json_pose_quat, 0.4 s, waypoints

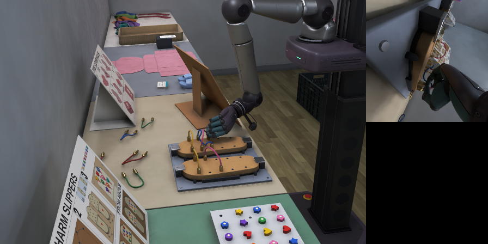R 520 150 57, 92 -13 -36, 15 99 0, 0, tips 17 39 106, 19 53 108, 7 44 66, -10 42 57, -22 42 52. Base. Camera 737 1403 689, -10 -90 -42, -99 13 -4
{"arm": {"position": [0.520, 0.150, 0.057], "rotation": [0.564, 0.062, 0.822, -0.040], "gripper": 0.000, "thumb": [0.017, 0.039, 0.106], "index": [0.019, 0.053, 0.108], "middle": [0.007, 0.044, 0.066], "ring": [-0.010, 0.042, 0.057], "little": [-0.022, 0.042, 0.052]}, "base": [0.000, 0.000, 0.000]}

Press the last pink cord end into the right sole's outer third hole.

{"arm": {"position": [0.505, 0.151, 0.068], "rotation": [0.564, 0.060, 0.822, -0.041], "gripper": 0.015, "thumb": [0.017, 0.027, 0.107], "index": [0.017, 0.067, 0.108], "middle": [0.006, 0.043, 0.073], "ring": [-0.010, 0.040, 0.066], "little": [-0.022, 0.040, 0.057]}}
